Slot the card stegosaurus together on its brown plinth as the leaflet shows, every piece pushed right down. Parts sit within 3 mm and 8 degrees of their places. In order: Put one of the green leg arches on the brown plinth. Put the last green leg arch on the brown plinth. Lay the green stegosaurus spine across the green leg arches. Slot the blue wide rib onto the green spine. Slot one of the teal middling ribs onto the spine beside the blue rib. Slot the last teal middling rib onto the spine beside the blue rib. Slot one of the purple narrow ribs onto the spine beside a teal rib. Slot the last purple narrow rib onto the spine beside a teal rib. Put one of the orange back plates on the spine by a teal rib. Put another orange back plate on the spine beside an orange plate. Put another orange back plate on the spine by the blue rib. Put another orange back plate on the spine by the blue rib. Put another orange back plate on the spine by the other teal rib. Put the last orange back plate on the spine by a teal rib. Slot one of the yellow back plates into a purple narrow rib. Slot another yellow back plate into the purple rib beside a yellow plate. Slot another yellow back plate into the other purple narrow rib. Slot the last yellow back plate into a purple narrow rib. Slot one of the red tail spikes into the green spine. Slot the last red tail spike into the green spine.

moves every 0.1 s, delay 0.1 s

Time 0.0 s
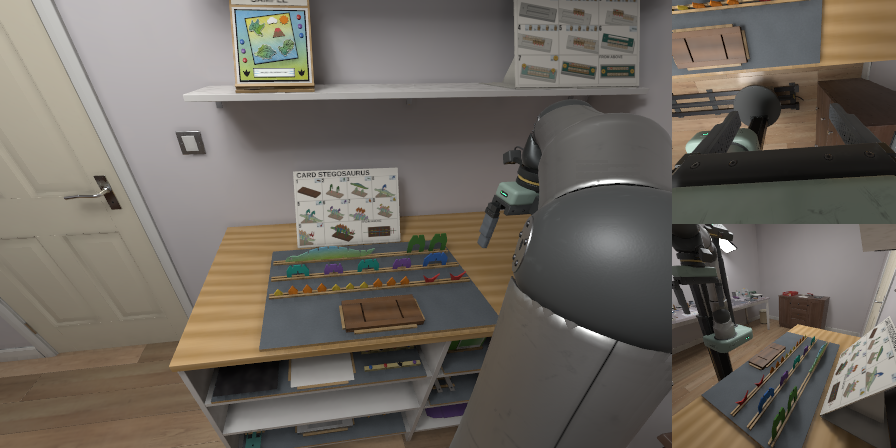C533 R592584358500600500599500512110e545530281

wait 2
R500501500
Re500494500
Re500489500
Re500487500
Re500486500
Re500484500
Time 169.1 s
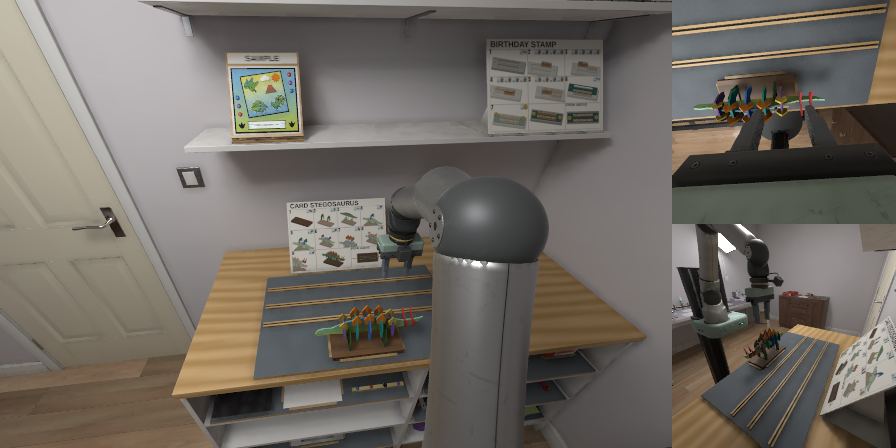C533 R544634385500600500599500512050e538538304

done
